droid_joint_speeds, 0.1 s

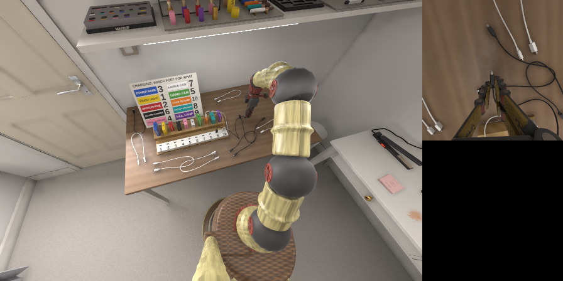R joints 5 32 22 74 0 51 -101, 709 -58 66, 0 0 -100, -99 -11 0, 9. Torso joints 133. Base. Camera 47 191 828, 51 0 -86, 1 -100 0

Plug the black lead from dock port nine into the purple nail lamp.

[-0.09, -0.27, 0.06, 0.25, 0.00, -0.06, 1.42, 1.00, 0.000, 0.000, 0.000, 0.00]
